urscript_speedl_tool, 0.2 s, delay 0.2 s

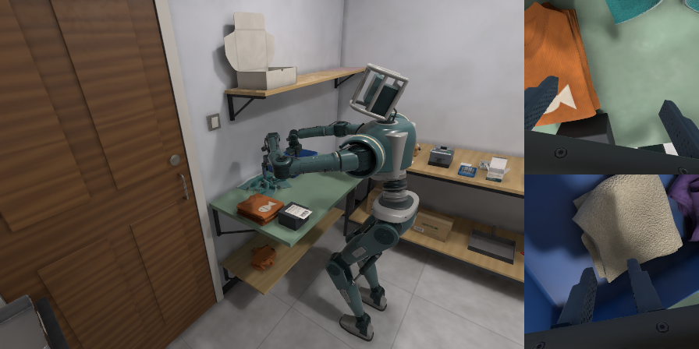R 181 720 1693, 4 97 24, 81 -17 56, 34. L 30 626 1287, 0 100 -1, 91 0 42, 110. Base. Camera 806, -3 43 90, 100 7 0

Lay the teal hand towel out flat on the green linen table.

speedl(in_tool([-0.021, 0.030, -0.102, 0.21, -0.39, 0.79]), a=5) # right
rq_move(176) # right
speedl(in_tool([0.000, 0.000, 0.000, 0.00, 0.00, 0.00]), a=5) # left
rq_move(0) # left
set_base([0.000, 0.000, 0.00])
